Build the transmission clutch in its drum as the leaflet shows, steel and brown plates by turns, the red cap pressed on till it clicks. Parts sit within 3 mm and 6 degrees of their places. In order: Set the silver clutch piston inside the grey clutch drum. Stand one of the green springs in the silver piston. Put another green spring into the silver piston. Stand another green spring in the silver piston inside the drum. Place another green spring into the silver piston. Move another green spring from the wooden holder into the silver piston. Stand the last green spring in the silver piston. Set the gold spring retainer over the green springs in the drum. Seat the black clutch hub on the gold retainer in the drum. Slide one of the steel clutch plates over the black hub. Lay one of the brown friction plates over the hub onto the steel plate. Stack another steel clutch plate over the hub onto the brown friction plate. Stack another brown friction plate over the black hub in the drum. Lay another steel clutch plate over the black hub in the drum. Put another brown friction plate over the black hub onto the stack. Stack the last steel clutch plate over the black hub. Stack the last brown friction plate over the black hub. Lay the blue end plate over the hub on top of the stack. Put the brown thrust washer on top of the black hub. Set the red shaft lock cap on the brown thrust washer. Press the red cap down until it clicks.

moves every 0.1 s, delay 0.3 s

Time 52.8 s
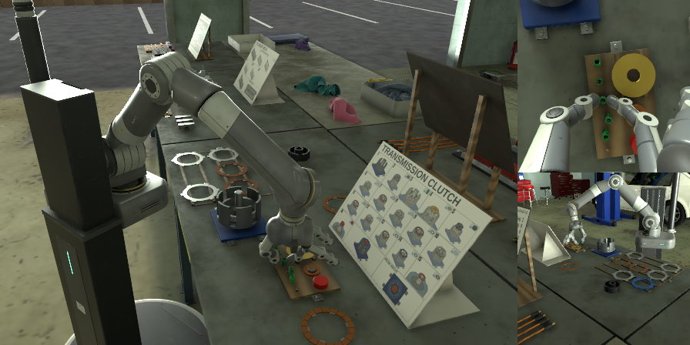C528 R521685481496594534599500512009t500481676i530624658m500514678r470624658e450573504

R498483501i500492506r500492506
R496484506i500492505r500492505
R492481514500499500500i500492505r500492505
R488478522500498500500i500492505r500492505
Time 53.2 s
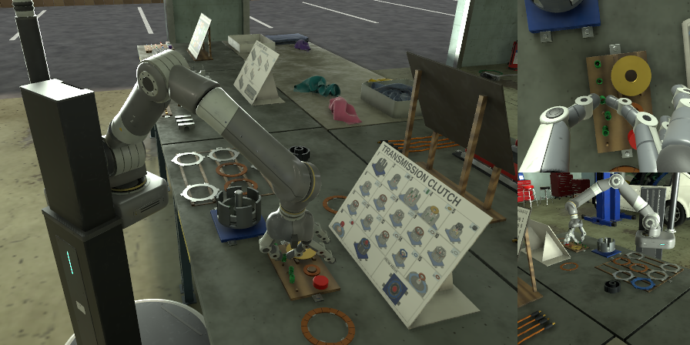C528 R520680481496594534599500512008t500482675i530613666m500513678r470612667e448571504

R482479532500497500500i500492505r500492505
R477481539500497500500i500492504r500493504
R475481542500496500500i500492504
R474481543501496501500
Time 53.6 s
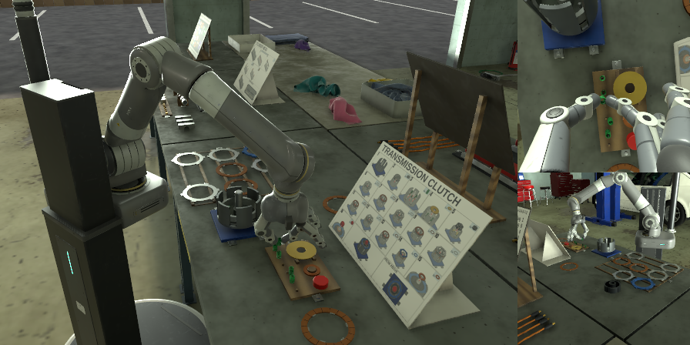C528 R517672488496594534599500514008t500482675i530604671m500513678r470604672e444566509

R475482543501496501500
R475482543501496501500
R475481544501497501500
R475481543500497501500
